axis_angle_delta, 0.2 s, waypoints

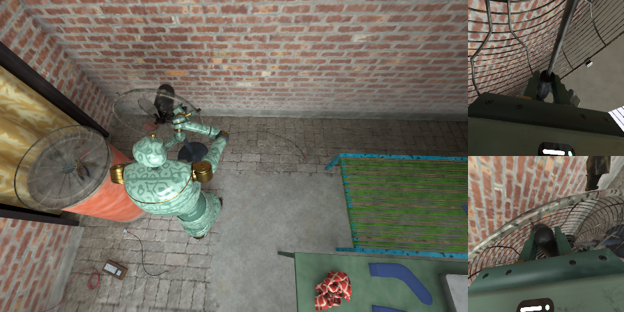R 565 -60 1183, 91 8 -41, -31 -52 -79, 34. L 556 -18 1160, 57 -15 81, -67 48 56, 26. Base. Camera -341 -459 2359, 40 3 -91, -1 -100 -4

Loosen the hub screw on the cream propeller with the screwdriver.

right position: -0.1 0.1 0.1; rotation: -0.10 -0.92 0.38 0.9; gripper: 0.0
left rotation: -0.70 -0.71 0.05 0.1; gripper: 1.7
base: 0.0 0.0 0.0
